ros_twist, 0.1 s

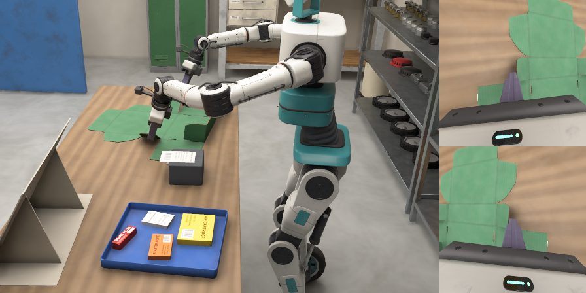R 589 -271 48, 33 29 -90, -9 -94 -34, 0. L 594 133 48, 32 -30 -90, 7 -94 34, 0. Base. Camera 58 1769 868, 15 -88 -45, -98 -18 2

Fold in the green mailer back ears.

right_twist: {linear: {x: 0.004, y: 0.114, z: 0.050}, angular: {x: 0.28, y: 0.29, z: 0.36}}
right_gripper: {position: 0.000}
left_twist: {linear: {x: 0.002, y: -0.121, z: 0.057}, angular: {x: -0.23, y: 0.31, z: -0.34}}
left_gripper: {position: 0.000}
cmd_vel: {linear: {x: 0.000, y: 0.000}, angular: {z: 0.00}}
